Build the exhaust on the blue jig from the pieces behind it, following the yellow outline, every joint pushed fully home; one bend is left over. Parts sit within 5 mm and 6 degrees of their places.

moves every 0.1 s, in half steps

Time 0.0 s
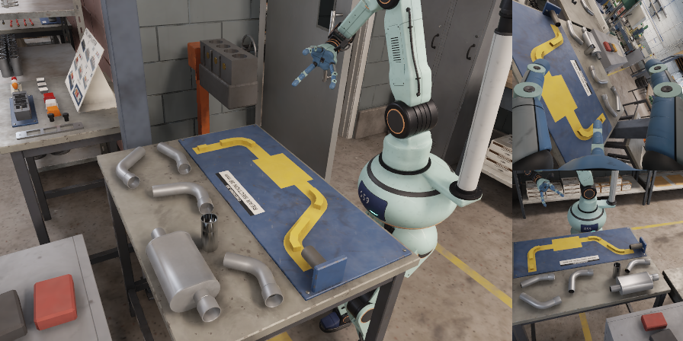C531 R551606579450532419414468541142t500418647i571541647m429541647e604535563

hold
R500506500
R500520500e498520500
R502536500e499538496
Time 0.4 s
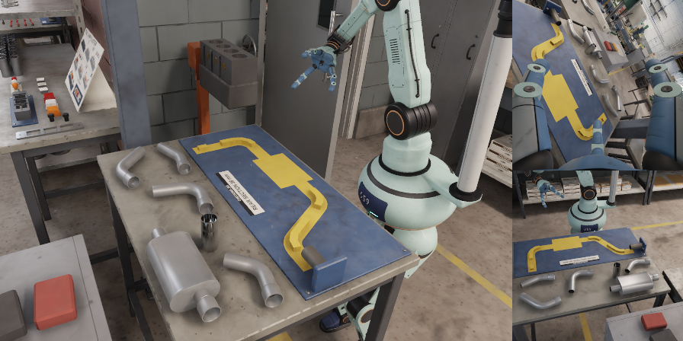C531 R551610579450532419414468541142t500418647i571541647m429541647e604536563

R504546501e498548498
R502548500500500500500e496546499
R496546499e496544501
R496540499e498542500
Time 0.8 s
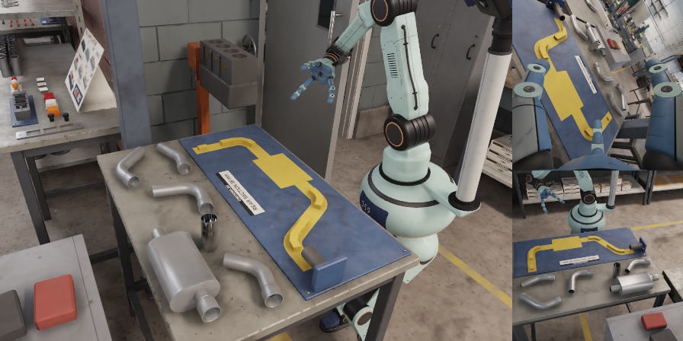C531 R551620579450532419414468540142t500418647i571541647m429541647e603547563

R500536500e498540498
R500528500e501538492
R500514500e501524494
hold
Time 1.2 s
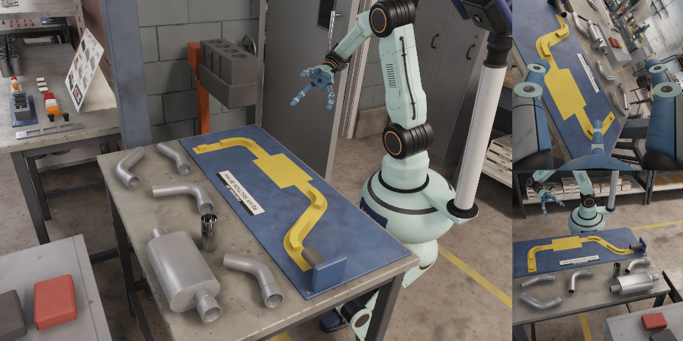C531 R552624579450532419414468540142t500418647i571541647m429541647e603554562

hold
hold
hold
hold
B501498501
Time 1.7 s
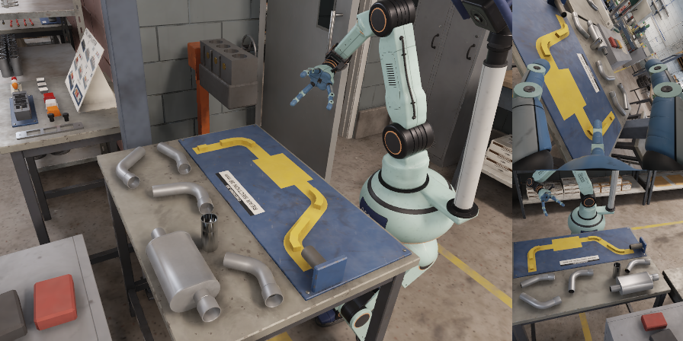C531 R551625579450532419414468541142t500418647i571541647m429541647e603554562

B504493502
B508487503
B511481505
B514477506
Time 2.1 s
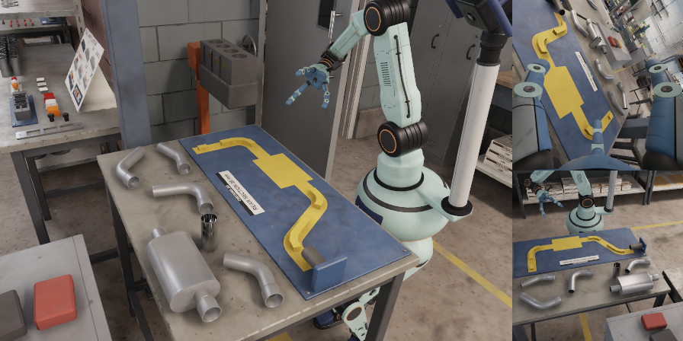C531 R546625582451532419414468540142t500418647i571541647m429541647e598554565

B516473507
B518470508
B520467509
B521465510
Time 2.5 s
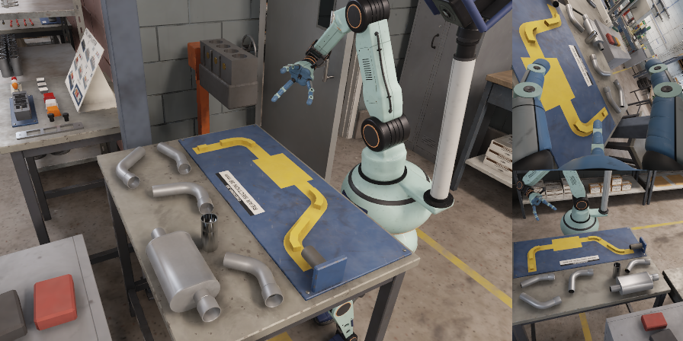C531 R535625588452532418413468538142t500418647i571541647m429541647e585554574

B522464510
B521465510
B521466510
B520467509
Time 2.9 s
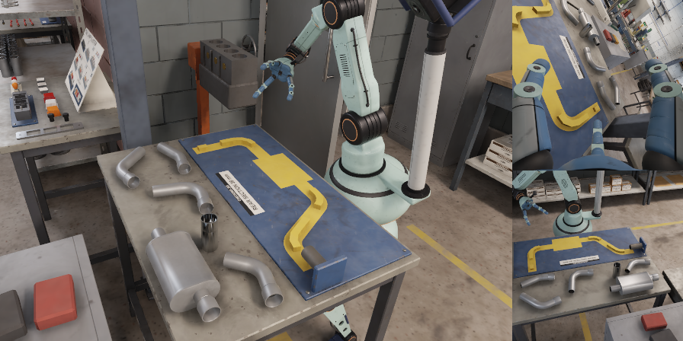C531 R517625597455532416412468535142t500418647i571541647m429541647e569554583

B518469508
B516473507
B514477507
B511481506
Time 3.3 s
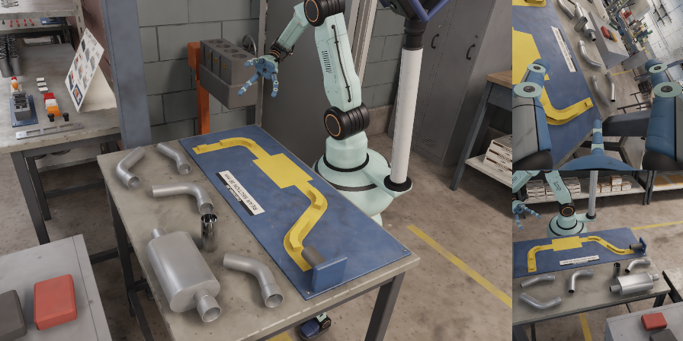C531 R504625603457532415411468533142t500418647i571541647m429541647e556554590

B508486504
B505492502
hold
hold
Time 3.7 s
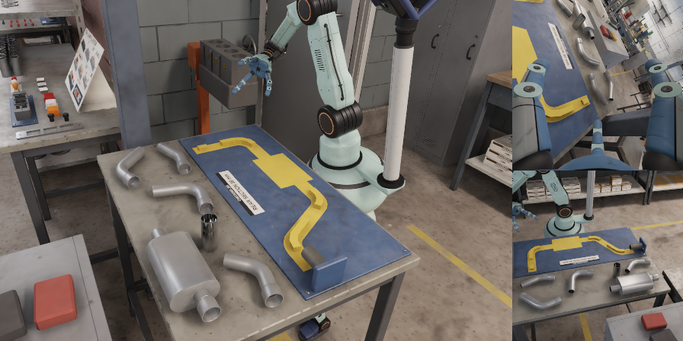C531 R499625605458532415411468532142t500418647i571541647m429541647e552554592

hold
hold
hold
hold
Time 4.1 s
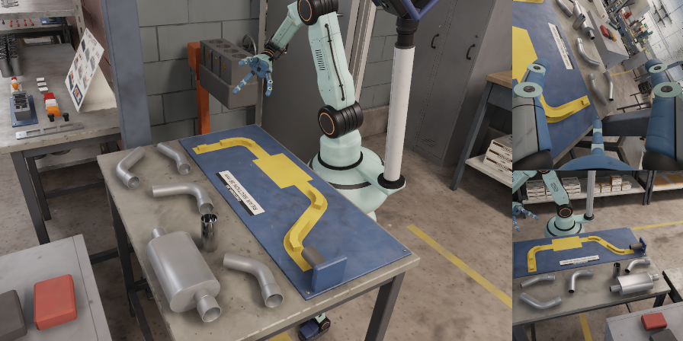C531 R500625604458532415411468532142t500418647i571541647m429541647e552554592

hold
R481510479t500507500i494497500m506497500
R460520458502500500500t500512500i490494500m510494500
R444528439506500499500t500511500i490494500m510494500
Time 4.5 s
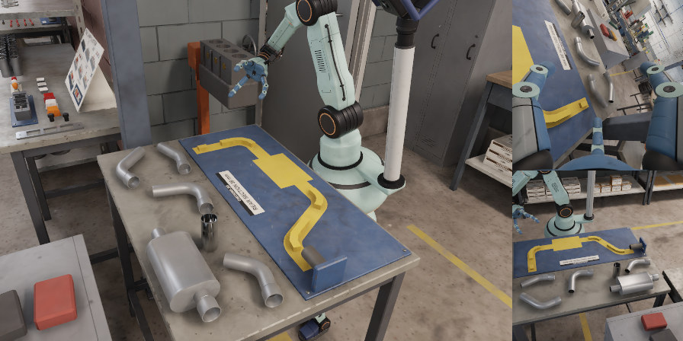C531 R494628598458533415411468532128t500428647i563536647m437536647e551554591

R435530430510500497500t500508499i491495499m509495499
R432532425515500496500t500506500i491495500m509495500
R430534423519500497500t500505500i490495500m510495500
R428532425521500497500t500506500i490494500m510494500
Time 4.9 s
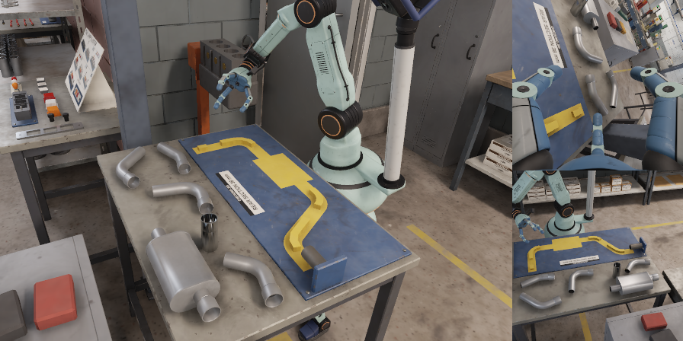C531 R479635582460544419409467527106t500436647i551530647m449530647e549554583

R426532426521500495500t500507500i496498500m504498500
R423532434521500495500t500508500i496498500m504498500
R418534437521500495500t500503500i499499500m501499500
R415534443523500495500t500504500i488493499m512493499
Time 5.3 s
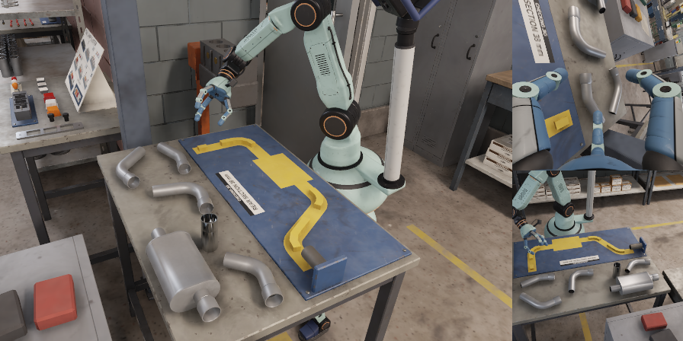C531 R462643568464557427408468520093t500443647i546527647m454527647e545555578

R411534448523502497500t500502500i499499500m501499500
R405534456521502497500i498499500m502499500
R404536464521500497500t500502500i505503500m495502500
R401536471523500495500
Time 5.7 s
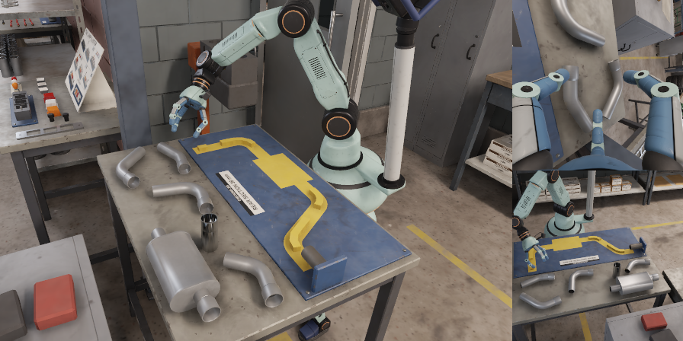C531 R442651559466570437406468514088t500446647i544526647m456525647e535560576

R400534477523500495500
R397534483521500497500m499501500
R397534487521500497500
R397536489521502497500
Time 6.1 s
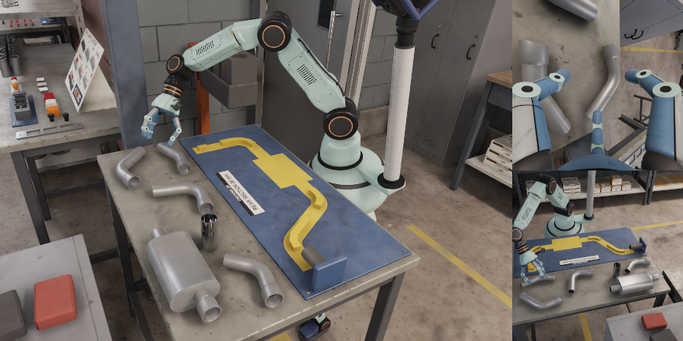C531 R423658556470579447405470508090t500447647i546527646m454526647e519571576

R397536489518502499500
R399538489514500500500
R407540488510500499500
R427540487
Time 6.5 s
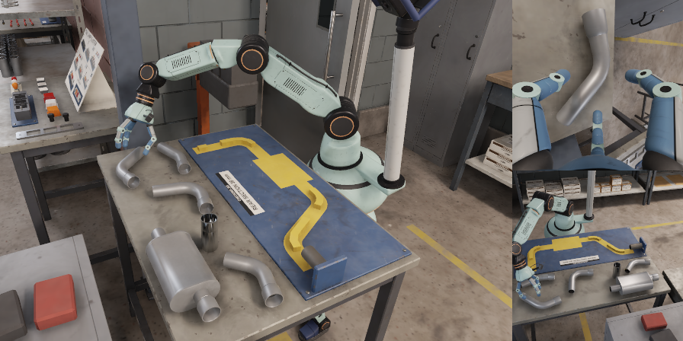C531 R400668553472585456404471505090t500447647i546527646m454526647e503589575

R449536487
R473522492502502502500
hold
hold
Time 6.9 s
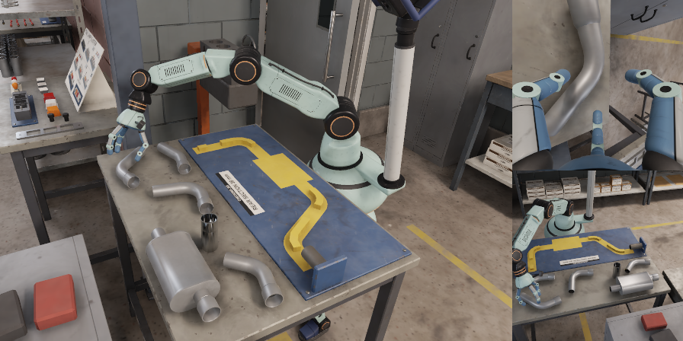C531 R395671551471585457405471505090t500447647i546527646m454526647e497598574

hold
R499512492t500505500i496497500m504498500
R496524483
R495532479t500505500i496497500m504498500
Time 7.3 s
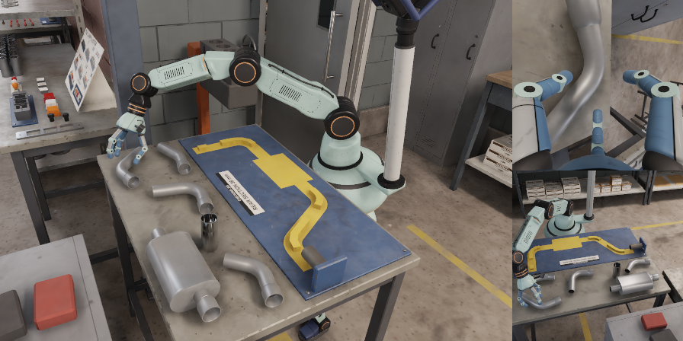C531 R395674550471585457405470505084t500450647i543525646m457525647e497599573

R495534479t500505500i495498500m504497500
R493532481t500505500i495498500m504497500
R492528483t500505500i496498500m504498500
R494524487t500505500i496497500m504498500
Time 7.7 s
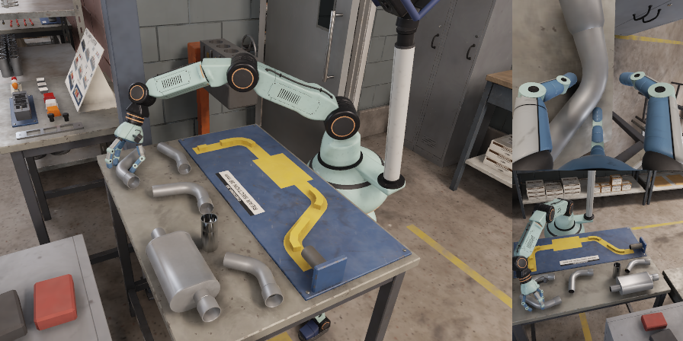C531 R393681545471585457405470505071t500458646i538522647m462522647e495603571

R493520491500498502500t500505500i496497500m504498500
Rt500504500i496497500m504498500
Rt500504501i496498500m504498500
R496516497t500498501i496498500m504498500
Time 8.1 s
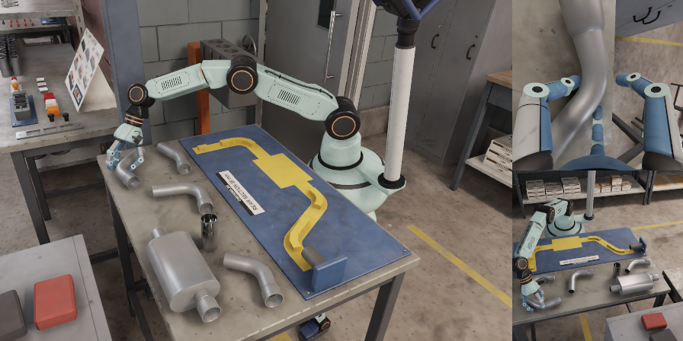C531 R393682544472585456405471504059t500465645i534519647m466520647e494605571

Ri496498500m504497500
Ri496498500m504497500
Ri496498500m504497500
Ri496498500m505498500
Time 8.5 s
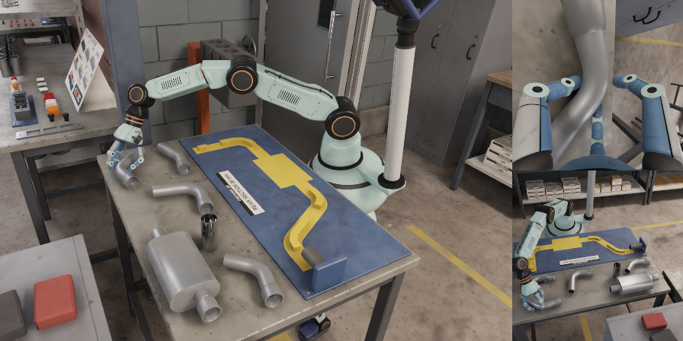C531 R393682544472585456405471504052t500465645i529517647m471516647e494605571

Ri496498500m505498500
Ri496498500m505498500
Ri496497500m504497500
Ri496497500m504497500
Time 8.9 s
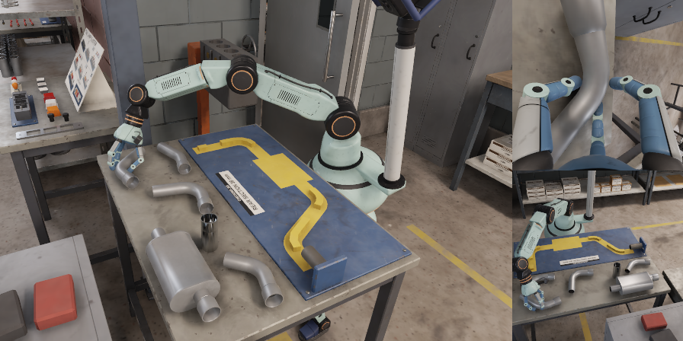C531 R393682544472585456405471504044t500465645i524514647m476514647e494605571

Ri496497500m504497500
Ri496498500m505497500
Rt500498501i499499499m502499499
Rt500510498i486492493m514492493
Rt500521494i474485484m526484483
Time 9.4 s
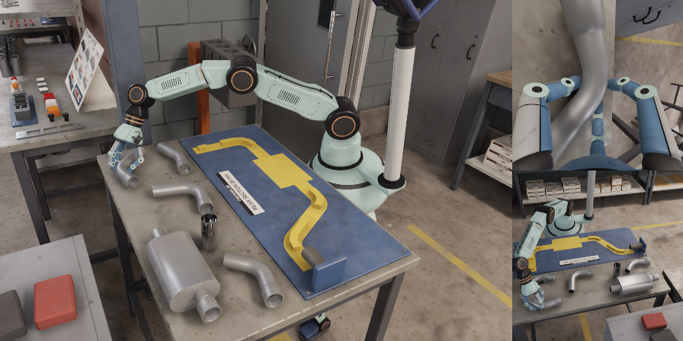C531 R393682544472585456405471504037t500466645i520512646m480512646e494605571

Rt500528489i468481477m533480476
Ri475480481m528480478
R496512499i483479485m522480481
Ri492480491m512482488
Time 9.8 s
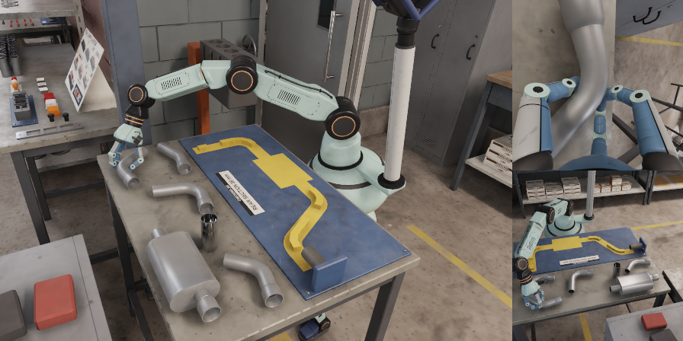C531 R393682544472585456405471504022t500467645i505511639m493509641e494605571

Ri493480492
Ri493479492m511482489
R496508499i494478491m511481488
R498482498
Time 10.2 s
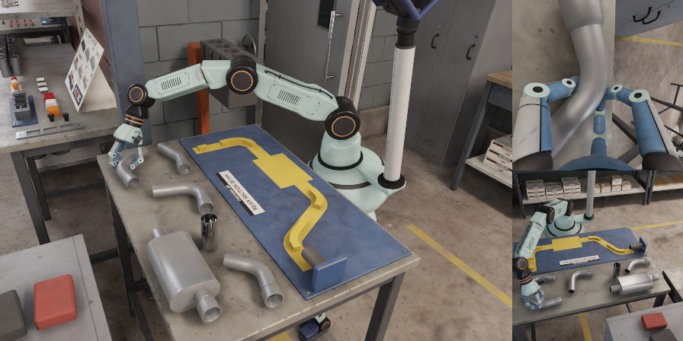C531 R393682544472585456404471504022t500466645i505510640m493508641e494605571

R505454495t500528488i496478491m510481488
R522434487t500530487i497479492m509482489
R544434478i498479493m508482490
R565454467502502500500t500531486i499479493
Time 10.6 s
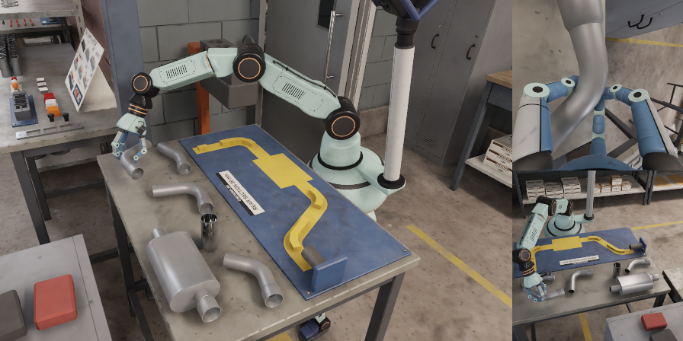C531 R397671541470585456405469505021t500464646i505508640m493507641e500594569

R581474457502504498500i500478494m507482491
R590484451502504498500
R594490449i502478495m505482492
R596494449502504498500
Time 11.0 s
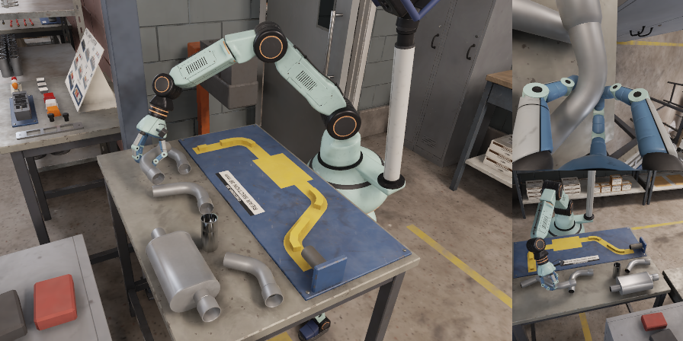C531 R419667530469585458405469507021t500464646i506508640m493506642e514576564

R596496449502504498500
R596496449502504498500i502479495m503481492
R594496451502504498500
R594496449502504498500t500533485i503480495m502480492
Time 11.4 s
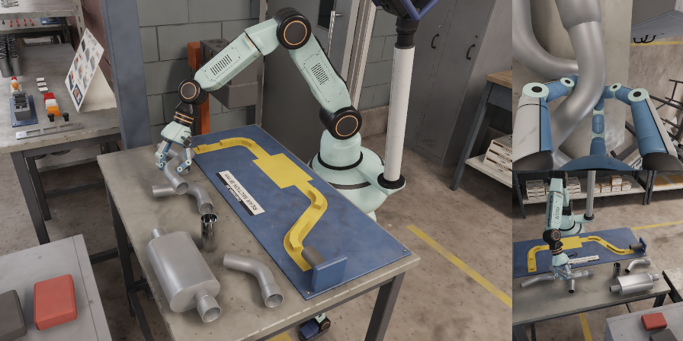C531 R440667519466586461406468510021t500463646i506507640m493506642e529565560

R596496449503504496500
R596498449503504496500
R594498449502504498500
R594496449
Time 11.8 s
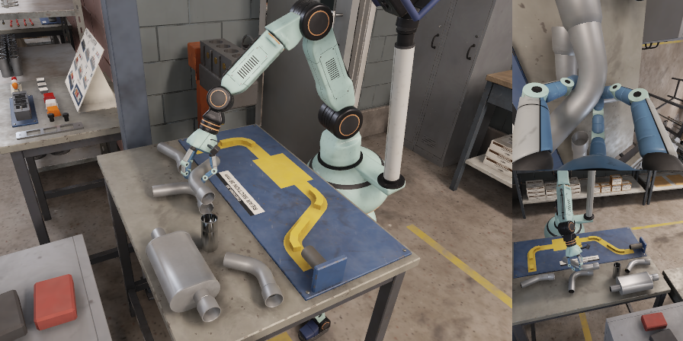C531 R461666508465586464406468513021t500463646i506507640m492506642e543558558

R596496449502504498500i504480496m502481492
R594498451
R590498453502504498500
R581498457
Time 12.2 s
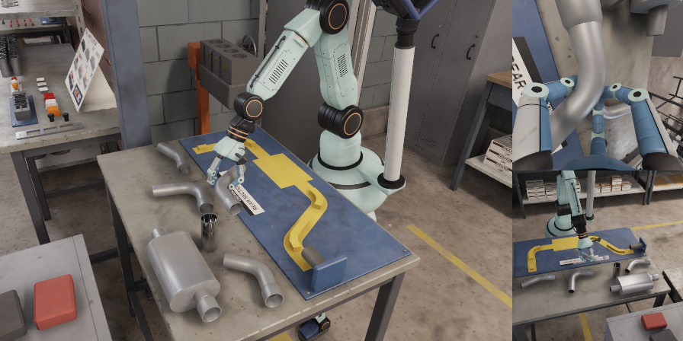C531 R481666498464587466407467515021t500463646i506507640m492506642e554554559

R575496460500504498500
R568496463500504498500
R566498465502504498500
R570500464502504498500
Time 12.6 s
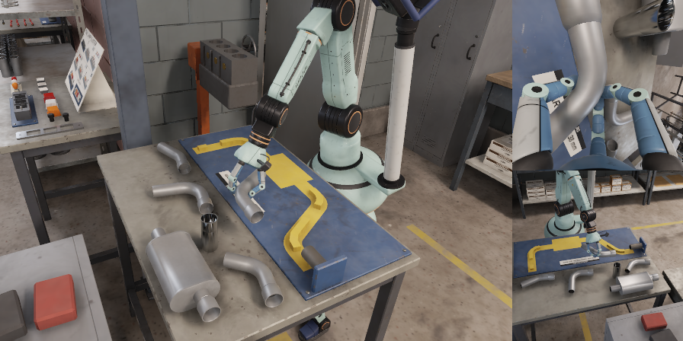C531 R496666490463587468407467517021t500463646i506507640m492506642e559552560

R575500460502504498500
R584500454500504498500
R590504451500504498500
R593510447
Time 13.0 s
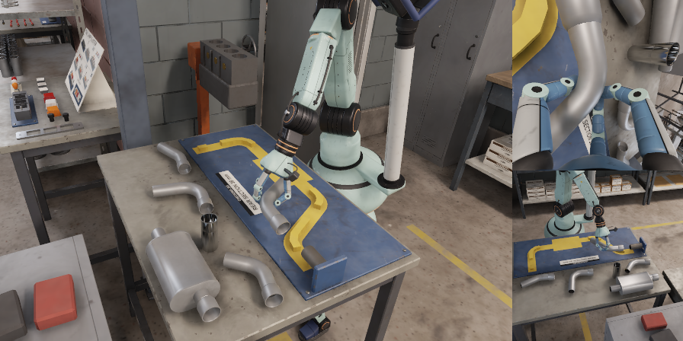C531 R515666480462587470408466519021t500463646i506507640m492506642e561552559

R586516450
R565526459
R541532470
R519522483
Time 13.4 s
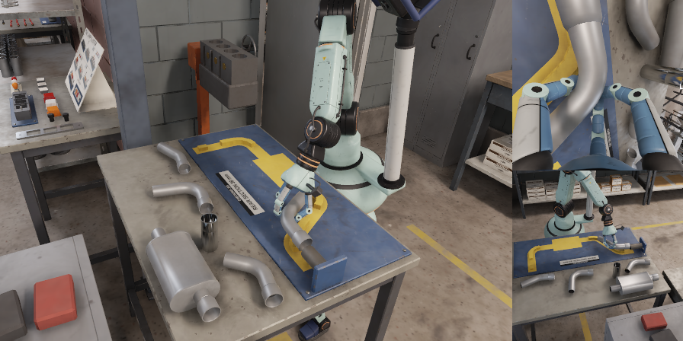C531 R527672472462588470408467519015t500471644i508503640m492501640e561553551

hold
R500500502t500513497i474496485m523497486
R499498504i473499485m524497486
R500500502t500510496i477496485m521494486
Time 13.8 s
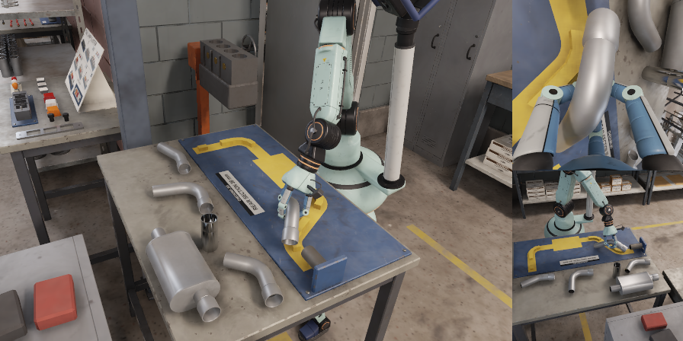C531 R527672472463588470407467519001t500487640i507496639m496498639e560554550

Rt500503498i488499492m509498494
Rt500486504i508511503m488510504
R502498500t500468508i511514506m486513507
Rt500458507i492502499m506500500
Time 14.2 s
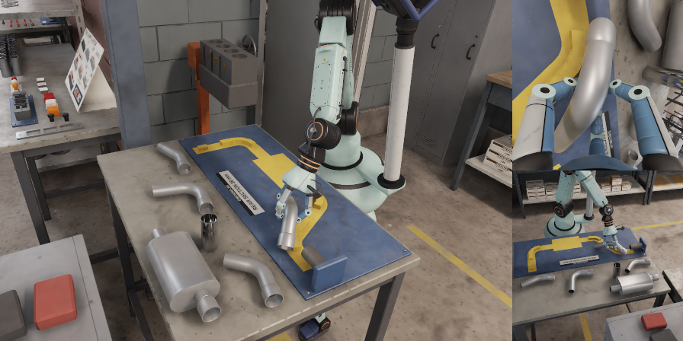C531 R527672472463588470407467519027t500464647i513506643m487507643e560554550

R500500500t500503497i497501496m503500496
Rt500529488i486493487m514492486
Rt500531489i471484483m530483482
Rt500492503i522512510m478513510
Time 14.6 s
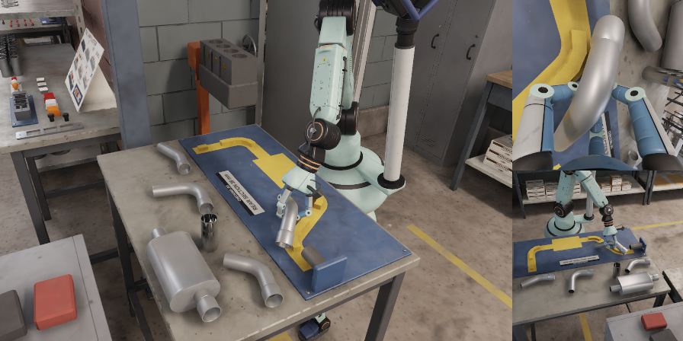C531 R527672472463588470407467519005t500478640i505501638m495499638e560554550

Rt500481507i528518508m468522509
Rt500480506i532522504m466524505
Rt500493501i517511500m484511500
Rt500501500i505503500m497502500
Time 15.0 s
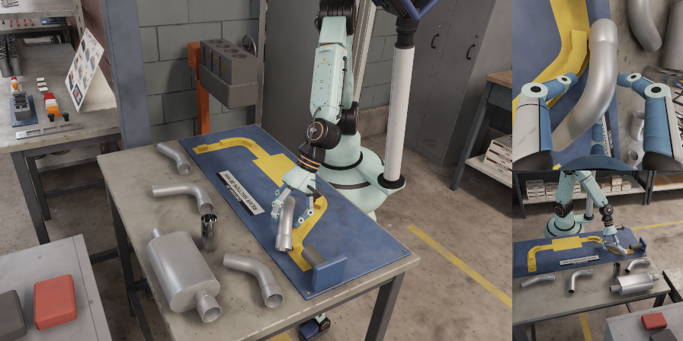C531 R527672472463588470407467519066t500458648i534520647m464520647e560554550

Rt500504499i499499500m503499500
hold
R502492502
R509464507i499498500
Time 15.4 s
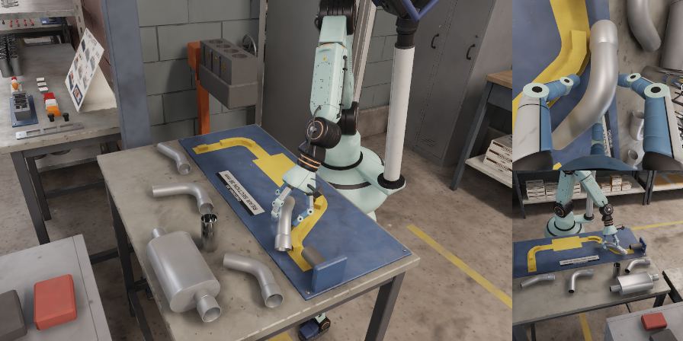C531 R527670472463588470407467519061t500462647i533520647m467519647e561554551

R516436513i499499500
R518424515
R516434513
R509464505
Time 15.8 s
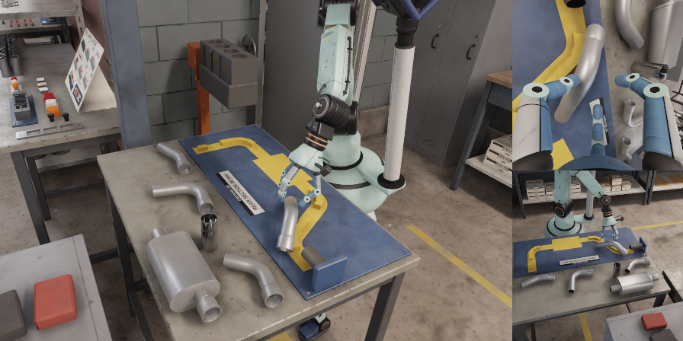C531 R531656475463588469407467519060t500462647i533519647m467519647e564550563

hold
hold
hold
hold
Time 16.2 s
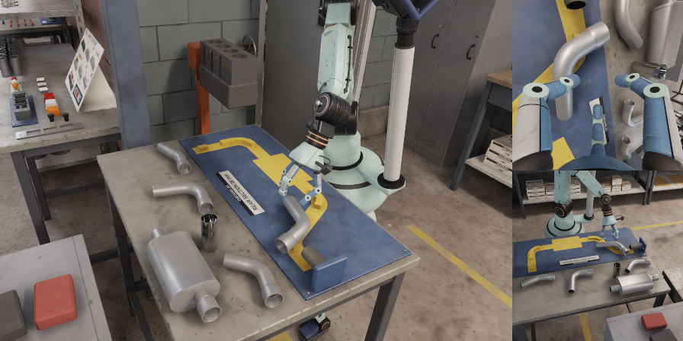C531 R531656475463588470407467519060t500462647i533519647m467519647e565550564

hold
hold
hold
B498501500
B492506500
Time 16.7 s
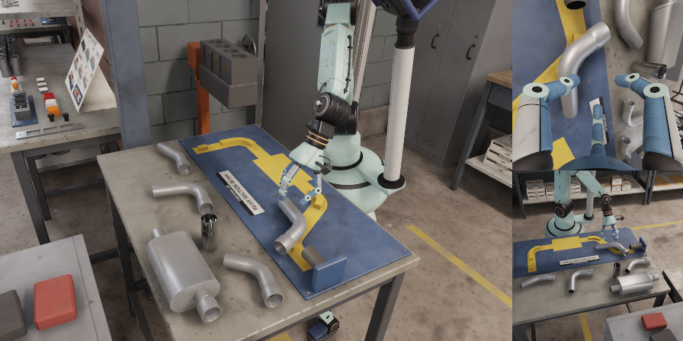C531 R531656475463588470407467519060t500462647i533519647m467519647e565550564

B484513500
B475519500
B467525500
B461529500
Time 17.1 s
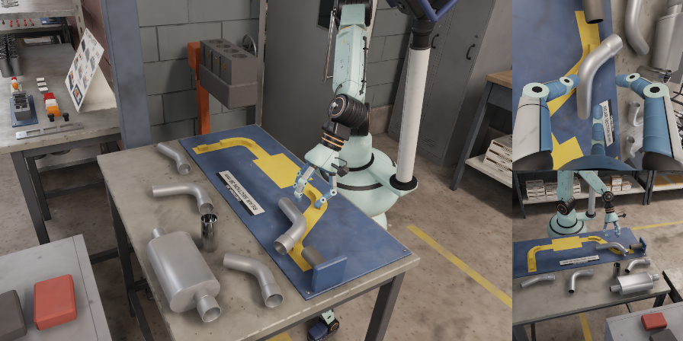C531 R543656473463588470407468519060t500462647i533519647m467519647e578550562

B458532500
B455533500
B455533500
B458532500
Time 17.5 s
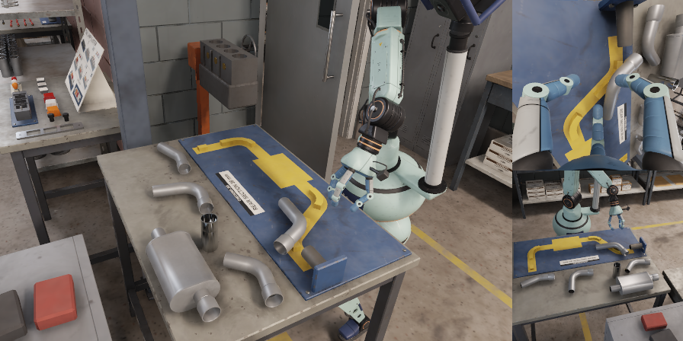C531 R564656470463588470407467519060t500462647i533519647m467519647e601550559

B461530500
B467525500
B474520499
B482514500
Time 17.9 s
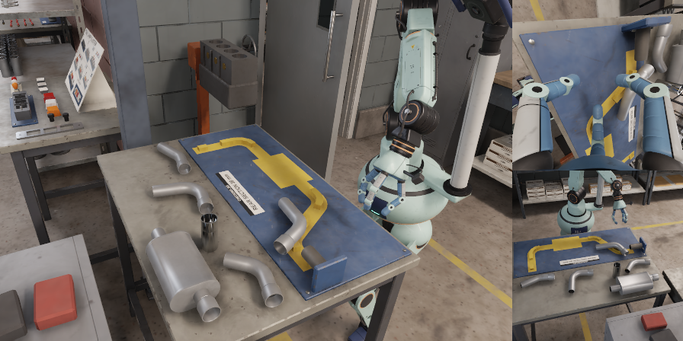C531 R586656467463588470408467519060t500462647i533519647m467519647e620550556

B491507500
hold
hold
hold
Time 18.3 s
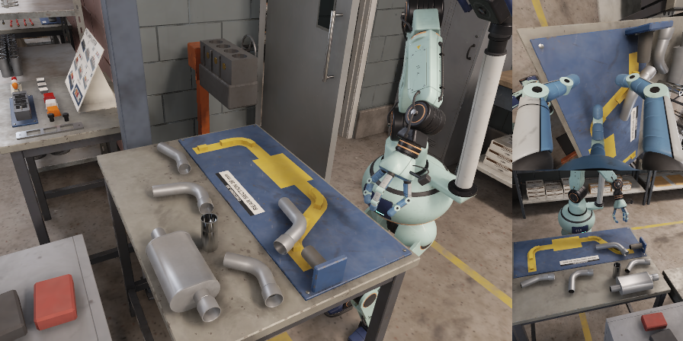C531 R588656467463588470407467519060t500462647i533519647m467519647e622550556

hold
hold
hold
R496500499500498500500t500499500i501501500m499500500
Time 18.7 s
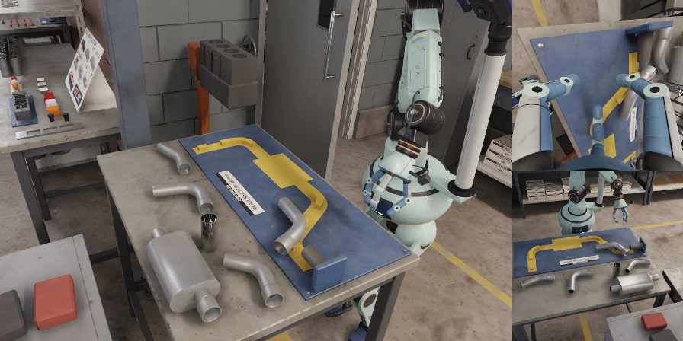C531 R588656467463588470407467519060t500462647i533519647m467519647e622550556

R484500500504492501500t500487500i511507500m489506500
R470500500506482503500t500486500i513507500m487507500
R466502499509470505500t500489500
R468502497513460506500
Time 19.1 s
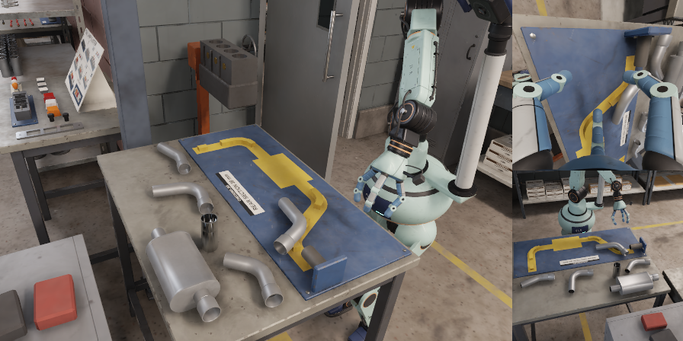C531 R583656467465588469406465505086t500448647i544525647m456525647e622550555

R472500498515454506500i502501500
R476500498517452507500
R478500499517452507500
R478500499517450509500
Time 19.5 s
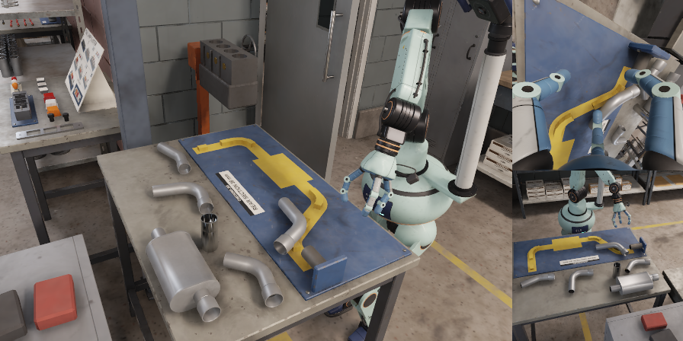C531 R578656466472591468413463469089t500447647i546526647m455526647e621551553

R476500500517446509500
R476500500519446507500
R474500498521444509500
R474502496521440509500
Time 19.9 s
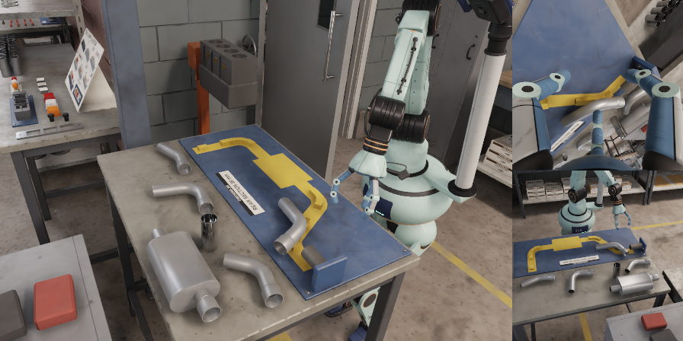C531 R574656466479593471432464436089t500447647i546526647m454526647e619552550

R474502498521438509500
R472502498521436509500
R472500498523436509500
R472502498523436509500
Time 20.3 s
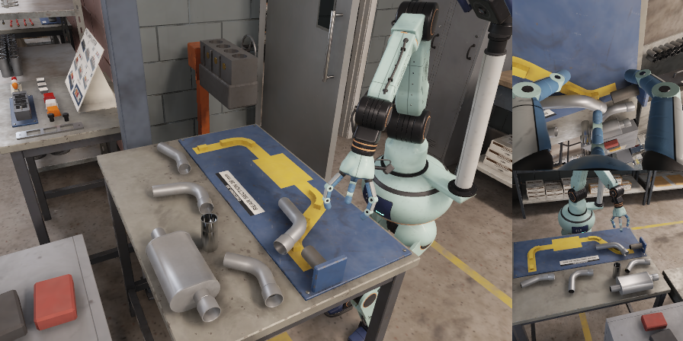C531 R567656466485596478478475406089t500447647i546526647m454526647e615554545

R472502498521438509500
R472502498521438509500
R474502496523438509500
R474502496523438509500
